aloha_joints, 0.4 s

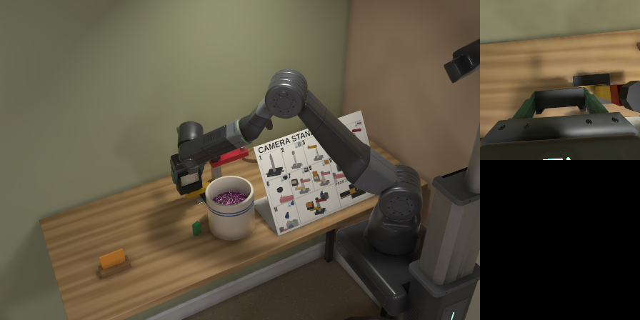R joints -55 54 66 -23 48 64, 552 478 129, 38 3 -93, 7 -100 0, 82. Torso joints 515. Base. Camera -786 801 1191, 75 -29 -60, -39 -92 -5
[-0.953, 0.942, 1.152, -0.403, 0.833, 1.122, 0.74, 0.515, 0.000, 0.000, 0.000]

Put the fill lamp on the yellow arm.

[-0.953, 0.953, 1.159, -0.408, 0.819, 1.130, 0.88, 0.515, 0.000, 0.000, 0.000]
